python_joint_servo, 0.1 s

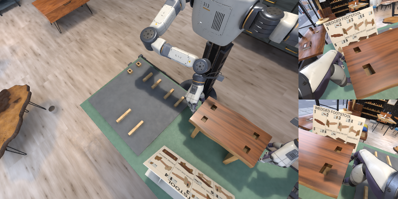R joints 73 -2 -90 96 32 -76 109, 471 227 184, -1 42 -91, 100 2 0, 38, tips 14 10 124, 15 83 126, 6 44 74, -10 40 66, -22 39 59. L joints 94 97 -109 88 124 -42 -17, 458 549 184, 3 -40 -92, -100 -6 0, 35, tips 9 -15 124, 12 -85 125, 6 -43 73, -10 -41 65, -22 -40 58. Torso joints 801. Base. Camera 838 333 946, -26 -39 -88, -71 70 -10
right.servo_j([1.268, -0.042, -1.577, 1.671, 0.559, -1.330, 1.907])
right.gripper.move(0.038)
right.move_thumb(0.014, 0.010, 0.124)
right.move_index(0.015, 0.083, 0.126)
right.move_middle(0.006, 0.044, 0.074)
right.move_ring(-0.010, 0.040, 0.066)
right.move_little(-0.022, 0.039, 0.059)
left.servo_j([1.633, 1.700, -1.903, 1.540, 2.167, -0.732, -0.291])
left.gripper.move(0.035)
left.move_thumb(0.009, -0.015, 0.124)
left.move_index(0.012, -0.085, 0.125)
left.move_middle(0.006, -0.043, 0.073)
left.move_ring(-0.010, -0.041, 0.065)
left.move_little(-0.022, -0.040, 0.058)
torso.move(0.801)
base.move(0.000, 0.000, 0.000)

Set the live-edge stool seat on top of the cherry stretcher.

right.servo_j([1.252, -0.061, -1.587, 1.650, 0.538, -1.313, 1.916])
right.gripper.move(0.023)
right.move_thumb(0.031, 0.015, 0.124)
right.move_index(0.019, 0.082, 0.126)
right.move_middle(0.007, 0.044, 0.074)
right.move_little(-0.021, 0.039, 0.059)
left.servo_j([1.620, 1.687, -1.925, 1.556, 2.196, -0.707, -0.327])
left.move_thumb(0.015, -0.012, 0.124)
left.move_index(0.015, -0.081, 0.125)
left.move_little(-0.021, -0.040, 0.057)
